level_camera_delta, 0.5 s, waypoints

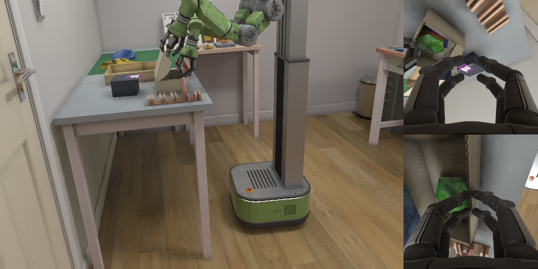R -118 395 1831, -32 95 -5, 93 33 15, 3, tips 18 -9 147, 18 10 147, -18 10 147, -18 -10 147. L -165 245 1630, -49 85 21, -55 -12 -83, 23, tips 18 20 147, 18 -19 146, -18 -19 146, -18 20 146. Base. Camera 1357, -2 38 93, 100 6 0

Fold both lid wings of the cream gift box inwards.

R508454545485524509522t500488499i500511500m500512500r500488499 L501499500500500500501t500500500i500500500m500500500r500500500 B500500500
